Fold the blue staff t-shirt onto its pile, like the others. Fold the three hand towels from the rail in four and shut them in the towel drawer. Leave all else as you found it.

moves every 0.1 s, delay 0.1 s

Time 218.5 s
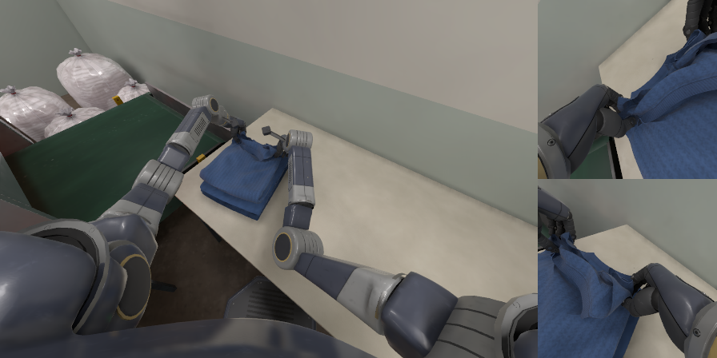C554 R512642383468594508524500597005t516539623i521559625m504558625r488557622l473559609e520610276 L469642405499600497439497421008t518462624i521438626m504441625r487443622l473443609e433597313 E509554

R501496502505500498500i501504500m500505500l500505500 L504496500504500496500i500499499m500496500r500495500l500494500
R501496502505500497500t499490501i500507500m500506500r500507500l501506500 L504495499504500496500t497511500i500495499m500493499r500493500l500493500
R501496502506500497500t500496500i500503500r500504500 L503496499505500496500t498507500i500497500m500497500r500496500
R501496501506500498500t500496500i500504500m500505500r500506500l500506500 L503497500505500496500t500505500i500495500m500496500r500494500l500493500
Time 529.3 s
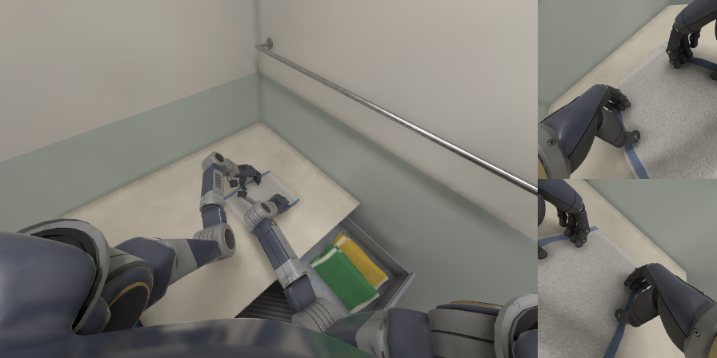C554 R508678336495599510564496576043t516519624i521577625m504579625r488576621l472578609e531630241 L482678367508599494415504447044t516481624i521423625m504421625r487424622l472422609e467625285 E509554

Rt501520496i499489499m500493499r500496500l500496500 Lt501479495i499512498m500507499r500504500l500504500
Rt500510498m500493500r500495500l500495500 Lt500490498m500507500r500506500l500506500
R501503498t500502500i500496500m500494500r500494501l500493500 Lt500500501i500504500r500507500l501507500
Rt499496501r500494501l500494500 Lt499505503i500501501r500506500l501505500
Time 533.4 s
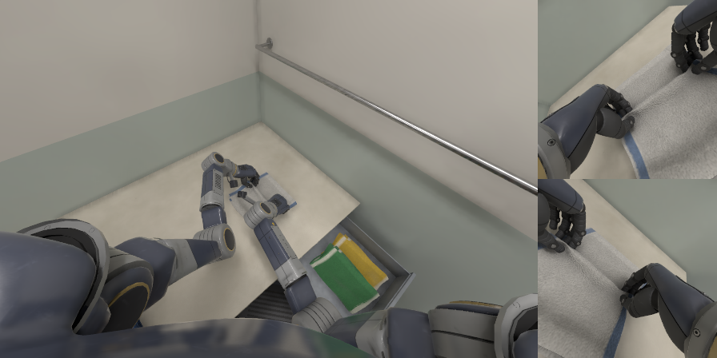C554 R508678336496599510565495576003t518543621i521560625m504562625r487558622l472559609e531630240 L482678367509599494415505448005t517458622i521438625m504437625r487441622l473441609e467626284 E509554

R501502498 L499502498
R501499498 L499500498i499517494
R500495498m500492497 L499496498
R500491498 L499491498
R501487498t501519491i499486495r500499500l500499500 L499487499m500508497r500502500
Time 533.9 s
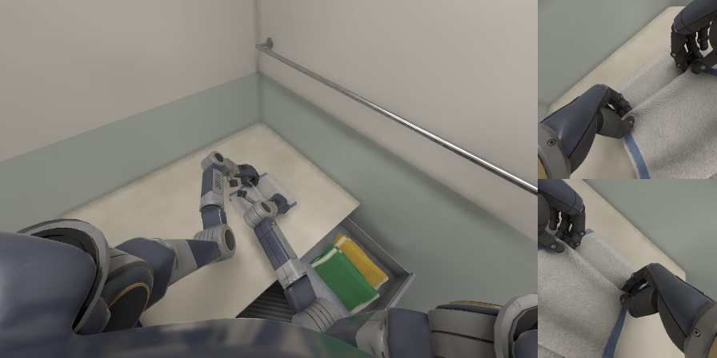C554 R508676335496599510565495576002t518543621i521560625m504561625r487557621l472559609e531629240 L482676366509599494415504447005t517458622i520438625m504438625r487442622l473441609e467626283 E509554

R501485499 L500485499
R500485499t501520491 L501484499l500501500
R500485499m500492497r500499500 L500485499r500502499
R500485499i499485495 L500485499
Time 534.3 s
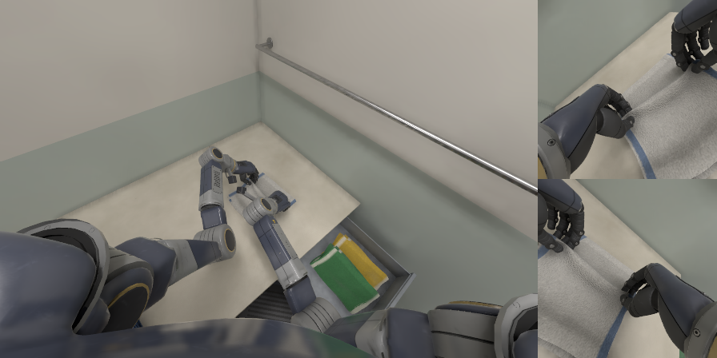C554 R509669335496599510565496576002t518544622i521560625m504561625r487556622l472558609e530629240 L482670366508599494415504447005t517458622i520438625m504438625r487442622l473442609e467625284 E509554

R500486499l500499500 L501485499t502480490
R501486499t501520490i499484494r500499500 L501486499
R501488499t501521490m501491497 L501487499
R501491499 L501491499
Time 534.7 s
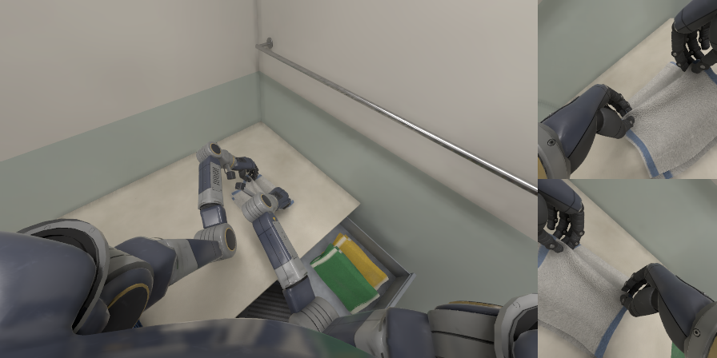C554 R508664335495599510565496576002t517543622i521560625m504560625r487555622l472557609e529629240 L482664366509599494415504447005t517458622i520438625m504438625r487443622l473442609e468625284 E509554

R501494499l500499500 L500494499
Ri499484494r500499500 L500497499
hold
hold
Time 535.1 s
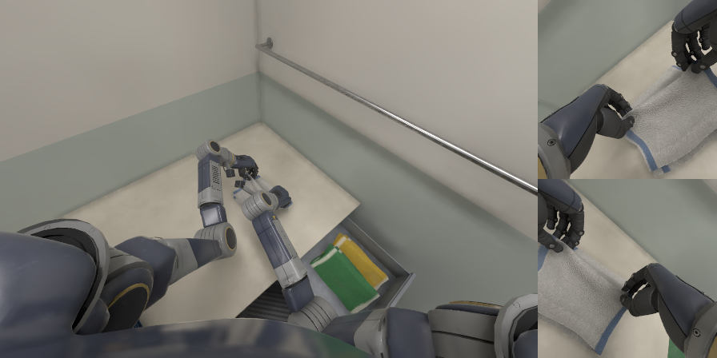C554 R509662335496599510565496576002t517543622i521560625m504560626r487554622l472556609e528629240 L482662366509599494415504447005t517457622i520438625m504438625r487443622l473442609e468625285 E509554

Rm500491496
Rt501522490
R501500499
Rt501522489i499483494
R501500498m501490496l500499500
R501500498
Rr500499500
Rt501523489i499482493
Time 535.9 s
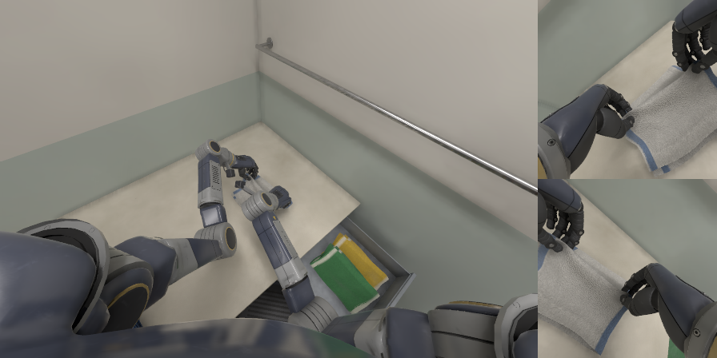C554 R509662335496599510565496576002t517543622i520560626m504560626r487553622l472555609e529629240 L482662366509599494415504447005t517457622i520438625m504438625r487443622l473442609e468625285 E509554

R501498499 L501498499
R501497499 L501496499
R500494499 L500494499
R500492499 L500492499
R501489499l500499500 L500489499
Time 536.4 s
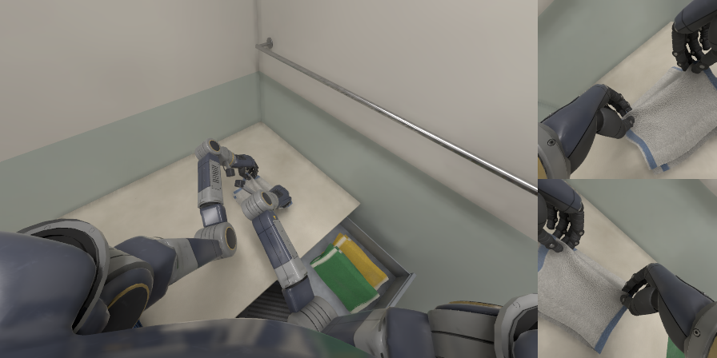C554 R509660335496599510565496576002t517544622i520560626m504560626r487553622l472555609e528628240 L482660366509599494415504447005t517457622i520438625m504438625r487443622l473442609e468625285 E509554

R501487499 L501487499
R501486499 L501486499
R501487499 L501485499
R501487498 L501486499500499500500
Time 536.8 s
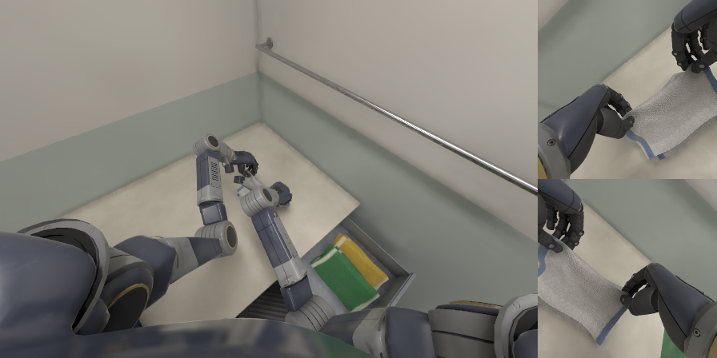C554 R509655335496599510565496576002t517544622i520560626m504560626r487553622l472554609e527628241 L482655366509599494415504447005t517457622i520438625m504438625r487443622l473442609e468624286 E509554

R501486498501499499500 L501486499
R503485498501498499500e495498499 L502485498500499500500
R504486499501498499500 L502485497501498499500
R505487498501499499500 L503487496
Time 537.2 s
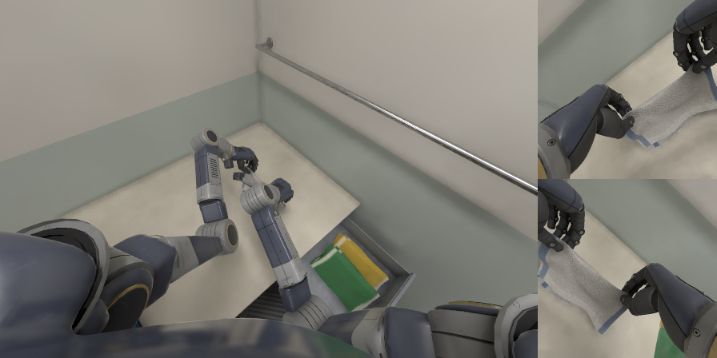C554 R510649335497599511563494578001t517544622i520560626m504560626r487553622l472554609e525627241 L483648366509599495416505446005t517457622i520438625m504438625r487443622l473442609e469623287 E509554

R507489498502499498500 L504489495500498500500
R509491498503496497500 L506491495500496500500
R511493497504495496500 L507492494501495499500
R513494497504494496500 L508493492502494499500
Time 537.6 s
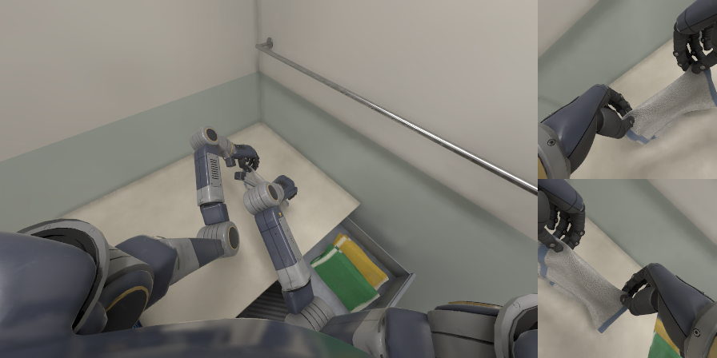C554 R514645335500599515559488580001t517544622i520560626m504560626r487553622l472554609e528629240 L485644364510599496419506441005t516457621i520438625m504438625r487443622l473442609e470624284 E509554

R516494497505494496500 L510494491502493499500
R518495496505494496500 L511496490501493498500
R518497496505494495500m501489495 L512497489501494498500
R518499497505494495500 L512498489502493499500
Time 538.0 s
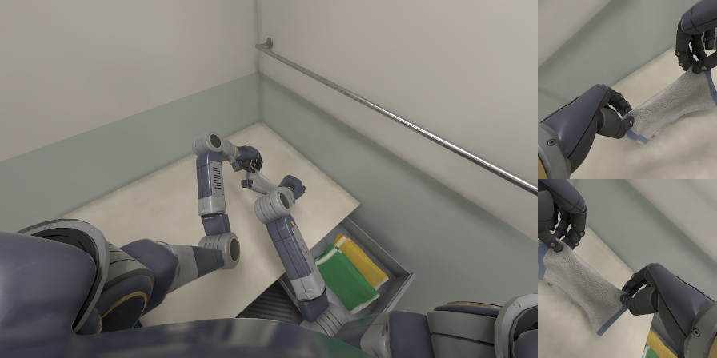C554 R521643334505597522550478584001t517544622i520560626m504560626r487553622l472554609e538632237 L490643360513599499426509434005t516457621i520438625m504438625r487443622l473442609e470627278 E509554

R517499497505494496500 L511498490502493499500
R517499497506494496500 L511499490502493499500m501509497
R516500497506494496500 L511499490502492499500
R516500497506495496500 L511499490502492499500
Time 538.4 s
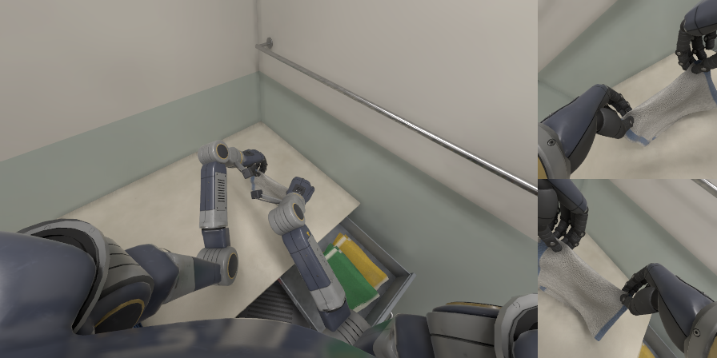C554 R528642334509595531540468586001t517544622i520561626m504560626r487553622l472554609e552634233 L495642356514599504434512426005t516457621i520438625m504438626r487443622l473442609e469630269 E509554

R516500497506495496500t501522489 L511500490502492500500t503480491i500518494m500509496
R516500497506495496500r500499500 L511500489503492500500
R516500497506495496500 L511499489503492499500r501502500
R515501497506495497500 L512499489502492500500t503479490r501503500l500501500
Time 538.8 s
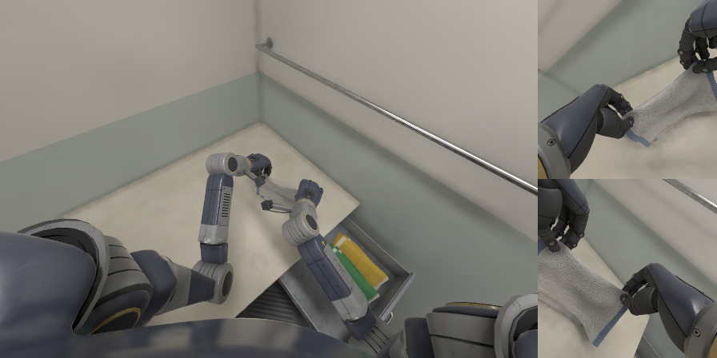C554 R536642333512591540531458585001t518545622i520561626m504560626r487552622l472554609e566634230 L500642352514599509444516419005t516457622i521438626m504438626r487442622l473442609e466633261 E509554

R516500497506496497500 L512500490502491500500m500510496
R516500497506496497500e534491495 L512500490503491500500
R515500498507496497500 L512500489503491500500
R515500498507496497500 L511499489502491500500
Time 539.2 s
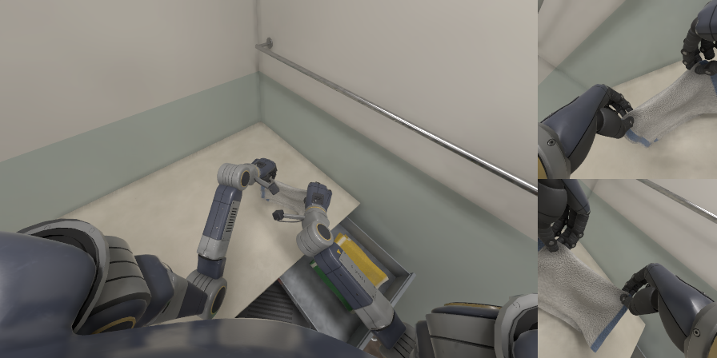C554 R542643333513586550523449583000t518545622i520561626m504560626r487552622l472554609e581630228 L505643348512598515455519412005t515457622i522438626m503438626r488443623l473443609e461634255 E509554

R515500498506496497500 L511499490502491500500
R514500498506497498500 L511500490502490501500
R513500498506498498500 L511500490502490501500
R513500498506498498500 L511499490502490501500i498518493
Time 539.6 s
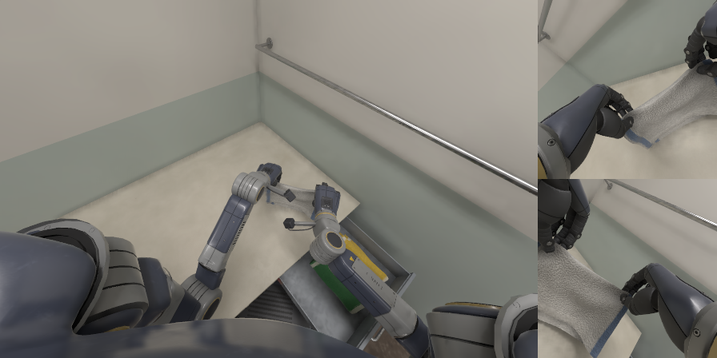C554 R549643333513580558517441578000t518545622i520561626m504560626r487552622l472554609e591625224 L510642344509598519468521408004t515457622i522438626m503438626r488443623l473443609e459634253 E509554

R512500498506498499500 L510500491502490501500
R510501498505498499500 L508500492502491501500
R508500498504499499500 L506499494502493500500
R505499499503499499500e508495499 L504499496501496500500
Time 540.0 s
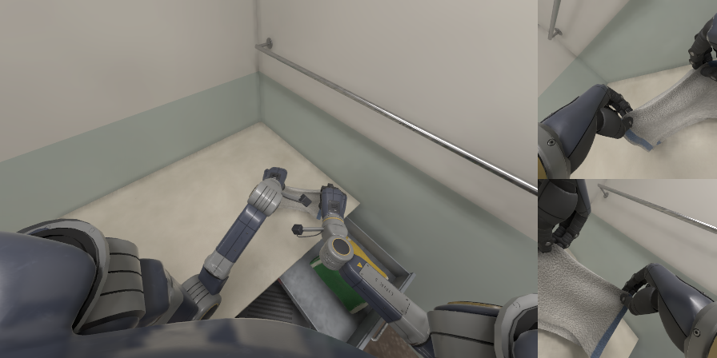C554 R553643333512576564514434574000t518545622i520561626m504560626r487552622l472554609e597621222 L514642341505597523481524405004t513457622i520438626m503438626r488443623l473443609e459634252 E509554

R502500499e506496501 L501500497500498500500t505479490
R501500499501500500500 L500500498500499500500
R500499499
L499499499
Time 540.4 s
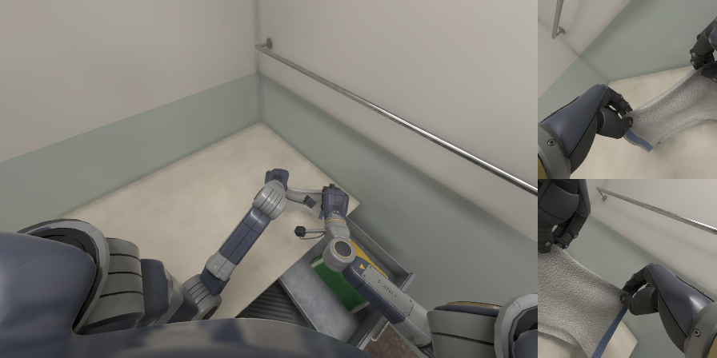C554 R554643333512574566514433573000t518545622i520561626m504560626r487552622l472554609e598620222 L515643341505597523482524404004t513457621i520438626m503438626r488443623l473443609e459634252 E509554

hold
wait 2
L498499500
R499499499 L497500500
hold
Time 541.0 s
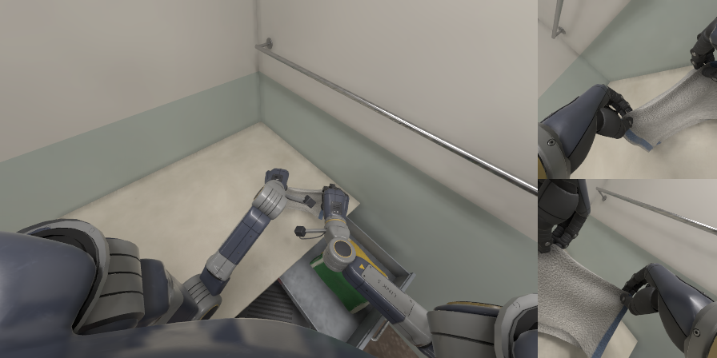C554 R554643333512574566514433573000t518545622i520561626m504560626r487552622l472554609e598620222 L514643341505597523482524405004t513457621i520438626m503438626r488443623l473443609e459634252 E509554

hold
L499499499
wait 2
B500501494
B498504481
B497507465
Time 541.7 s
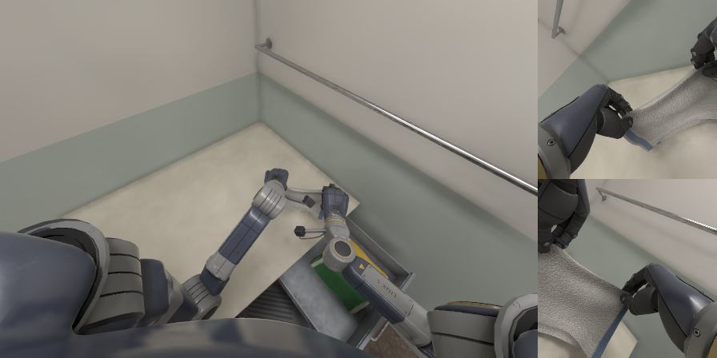C554 R554643333512575566514433573000t518545622i520561626m504560626r487552622l472554609e598620220 L514643341505597523482524404004t513457621i520438626m503438626r488443623l473443609e459634253 E509554

B496510450
B496512440
B495513435
B495513434
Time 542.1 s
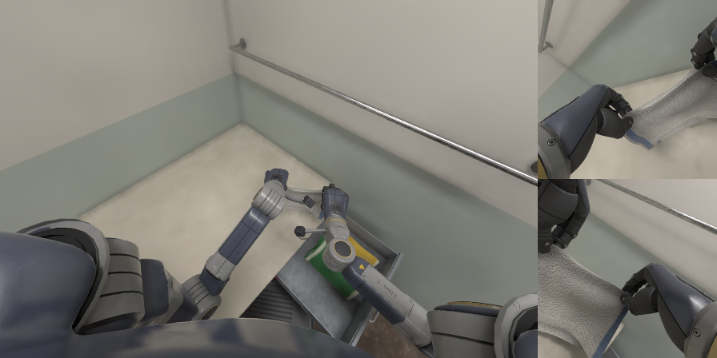C554 R554643333512574566514433573000t518545622i520561626m504560626r487552622l472554609e597620219 L514643341505597523482524405004t514457622i520438626m503438626r488443623l473443609e459634253 E509554

R499500500 B496513438
B496511448
B497508461
B498504476
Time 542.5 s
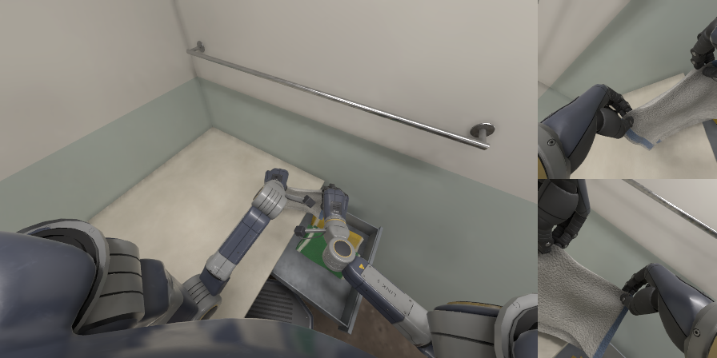C554 R554643333512574566514433573000t518545622i520561626m504560626r487552622l472554609e598621221 L514643341505597523482524404004t515457622i520438626m503438626r488443623l473443609e459634253 E509554

B499502489
B497501487
B493501473
B489503456
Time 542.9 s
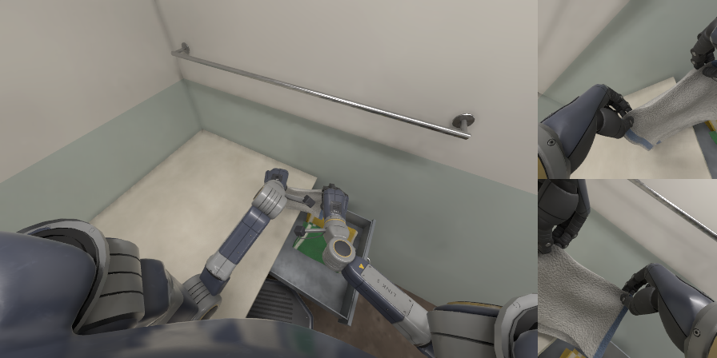C554 R554643333512575565514433573000t517545622i520561626m504560626r487552622l472554609e598620219 L514643341505597523482523404004t515457622i520438626m503438626r488443623l473443609e459634252 E509554

B486504443
B484505436
B484505436
B486505441
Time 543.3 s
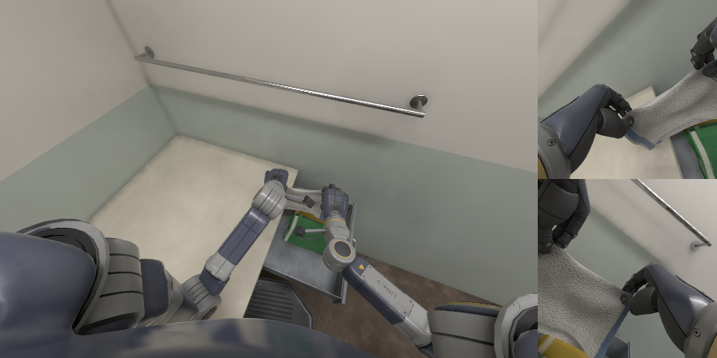C554 R554643333512574566514433573001t517545622i520561626m504560627r487552622l472554609e598620219 L514643341504597523482524405004t516457622i520438626m503439626r488444623l473443609e459634253 E509554

B488504451
B492502465
B496501482
hold
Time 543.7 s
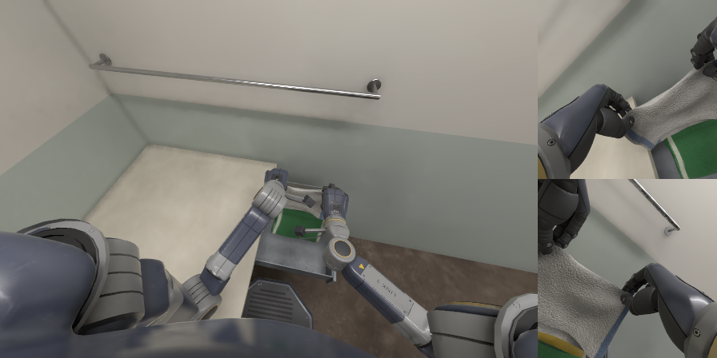C554 R554643333512574566514433573001t517545622i520561626m504560627r487552622l472554609e598621222 L514643341504597523482524404004t517457622i520438626m503439626r488444622l473443609e459634253 E509554

hold
hold
hold
hold
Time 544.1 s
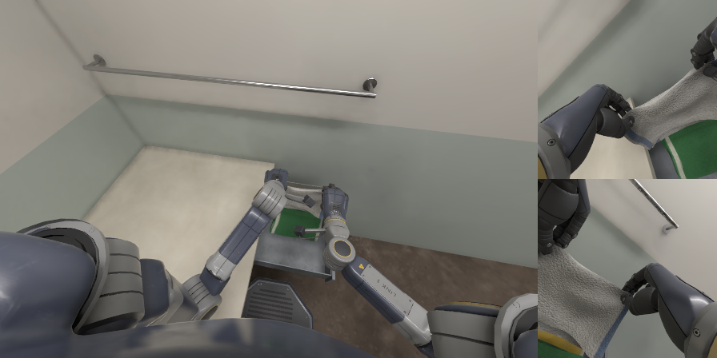C554 R554643333512575566514433573001t517545622i520561626m504560627r487552622l472554609e598621222 L514643341505597523482524404004t517457622i520438626m503439626r488444622l473443609e459634252 E509554

hold
hold
hold
hold
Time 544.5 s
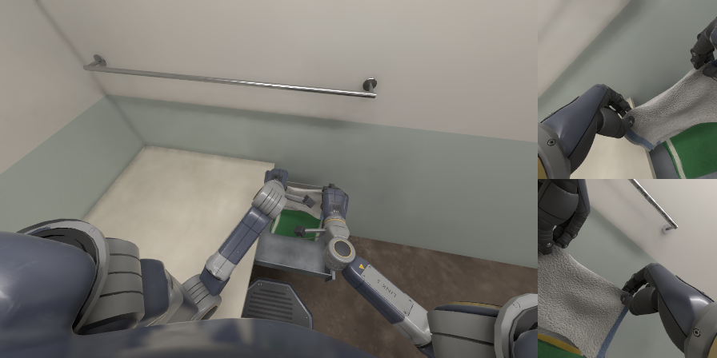C554 R554643333512574566514433573001t517545622i520561626m504560627r487552622l472554609e598621222 L514643341505597523482524404004t517457622i520438626m503439626r488444622l473443609e459634253 E509554

hold
hold
hold
hold
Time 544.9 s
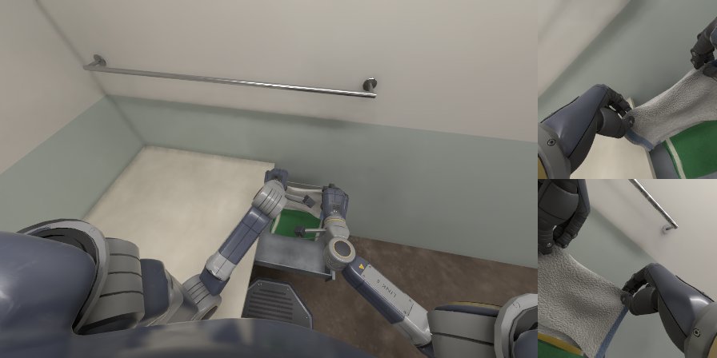C554 R554643333512574566514433573001t517545622i520561626m504560627r487552622l472554609e598621222 L514643341505597523482524404004t517457622i520438626m503439626r488444622l473443609e459634252 E509554

hold
hold
hold
hold
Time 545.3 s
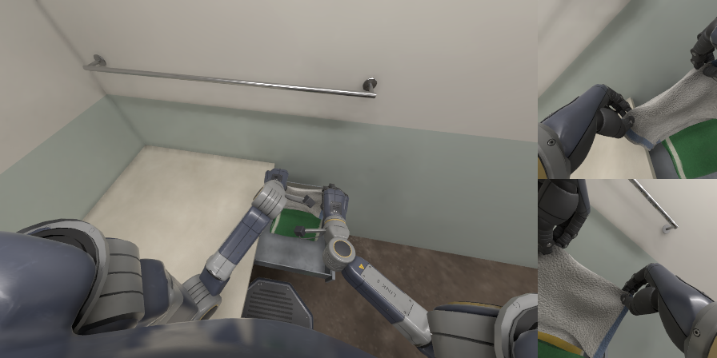C554 R554643333512574566514433573001t517545622i520561626m504560627r487552622l472554609e598621222 L514643341505597523482524404004t517457622i520438626m503439626r488444622l473443609e459634252 E509554

hold
R500501499 L500501499501500500500
R500503500501500500500 L501503500
R502506501503501499500 L502506501503500499500
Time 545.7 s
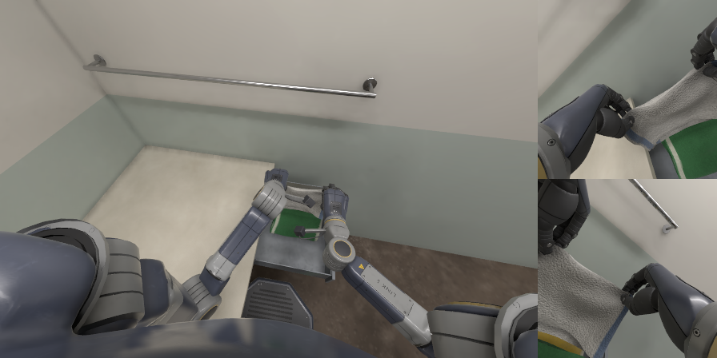C554 R554643333512574566514433573001t517545622i520561626m504560627r487552622l472554609e598620222 L515643341505597524482524405004t517457622i520438626m503439626r488444622l473443609e459634252 E509554

R503509501504501499500 L502510502504500499500
R503513502506501499500 L503514502505501499500
R503517503507501498500 L504516504507501499500
R503519503507501498500 L503518504508500499500
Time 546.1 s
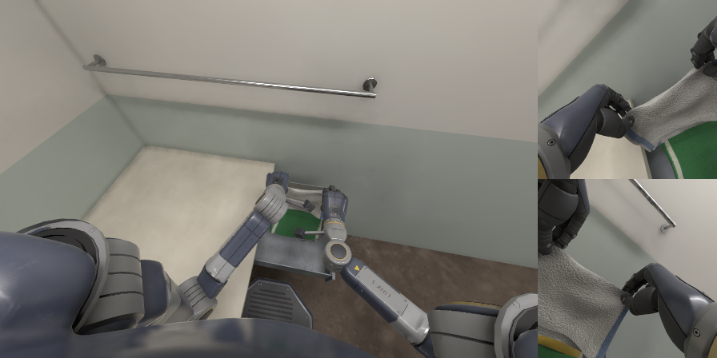C554 R556648334514569571513428568001t517545622i520561626m504560627r487552622l472554609e597621222 L516648343506595530482531407004t517457622i520438626m503439626r488444622l473443609e455634250 E509554

R502519503507500499500 L502518503507500498500
R501519502506500499500 L501518502506501498500
R500519502505500499500 L501518502506501499500
R500520503505500499500 L500519503506500499500
